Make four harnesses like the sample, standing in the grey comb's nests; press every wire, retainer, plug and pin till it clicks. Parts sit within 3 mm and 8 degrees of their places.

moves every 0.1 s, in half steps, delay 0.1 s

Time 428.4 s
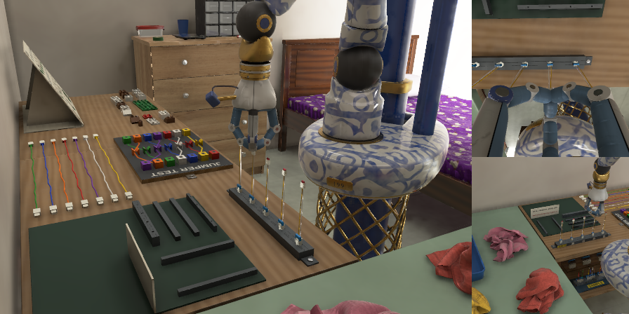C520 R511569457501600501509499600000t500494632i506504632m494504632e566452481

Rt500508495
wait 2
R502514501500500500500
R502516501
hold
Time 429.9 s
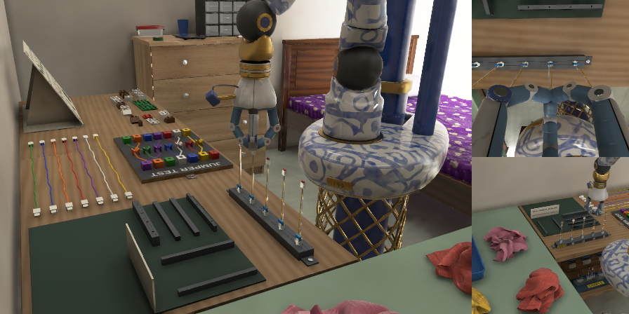C520 R511568457501600501509499600000t500492632i507504632m493504632e566452482

Rt500495501m495503501
hold
hold
hold
hold
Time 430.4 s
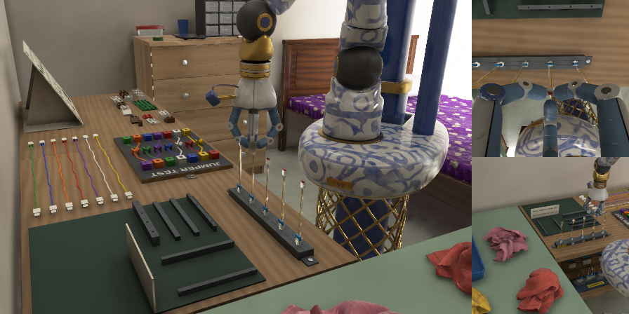C520 R511568457501600501509499600012t500486633i512507633m488507633e566452482

R500472500t500495500i505503500m496503500
R498442499500498500500t500498500i502501500m498501500
R482424494t500493500i506504500m494503500
R465424483500498500500t500489501i509506500m490505500
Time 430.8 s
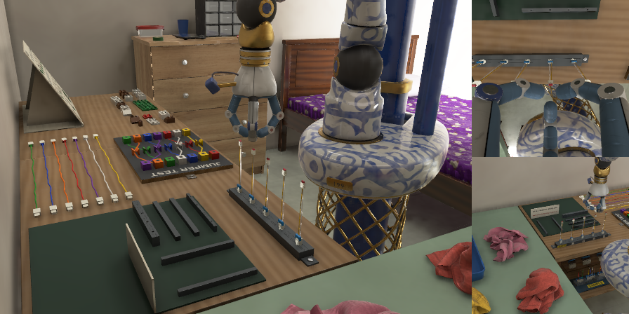C520 R511561456501600500509499600018t500483633i515508633m485509633e567451488

R453434476t500485501i514508501m486508501
R451450476t500485505i516509508m484509508
R468474485t500484512i517509514m484510514
Rt500484512i516509512m484510512
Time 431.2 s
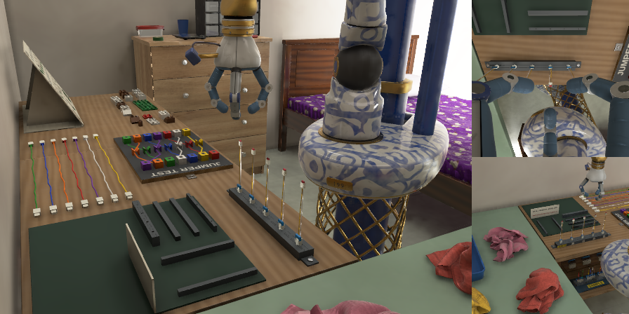C520 R501548452501600501508499600052t500466636i530517637m470517638e567451487

R500498500t500483507i516509506m485509506
Rt500484502i515509501m485509501
Rt500482500i516509500m484509500
Rt500479500i516510500m483509500
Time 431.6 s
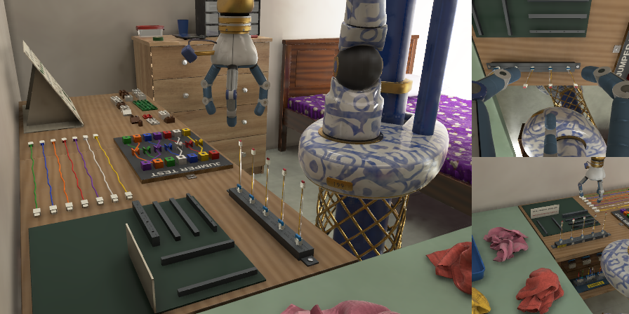C520 R501548452501600501508499600096t500445647i549528647m451528647e566451485

Rt500482501i516510500m484509500
Rt500483501i515508500m486508500
Rt500491500
Rt500493499i504502500
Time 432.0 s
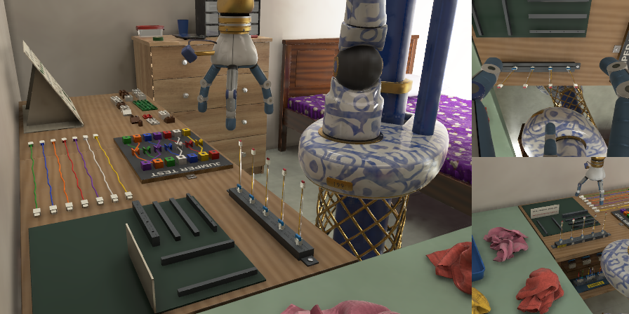C520 R501548452501600501508499600142t500422648i569540647m431540647e566451485

Rt500497499m499501500
Rt500498499
hold
hold
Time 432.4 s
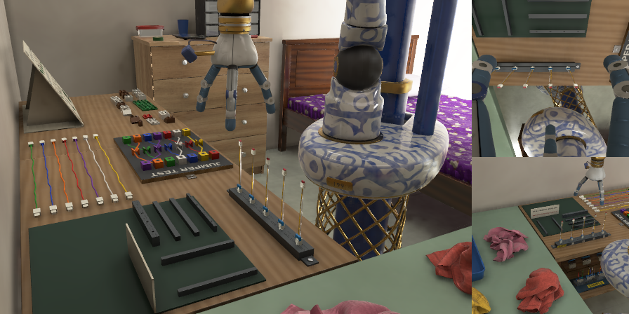C520 R501548452501600501508499600142t500418646i571541647m429541647e566451485

hold
hold
hold
hold
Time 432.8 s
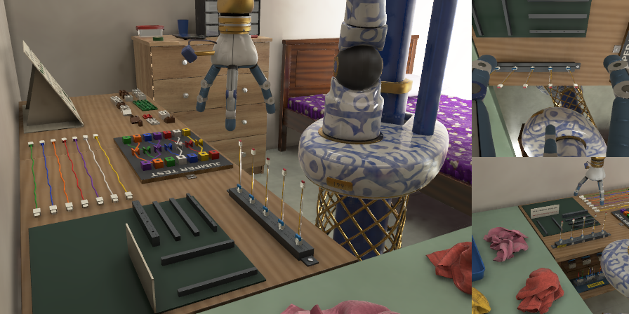C520 R501548452501600501508499600142t500418646i571541647m429541647e566451485

hold
hold
hold
hold
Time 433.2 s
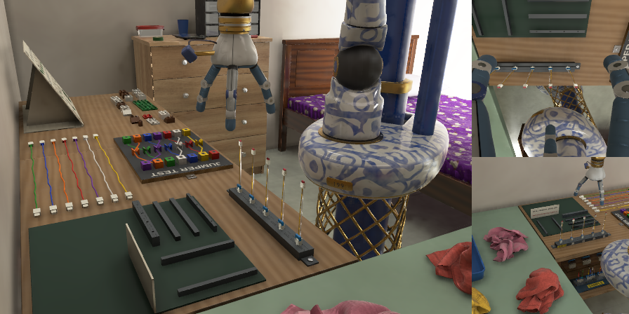C520 R501548452501600501508499600142t500418646i571541647m429541647e566451485

done
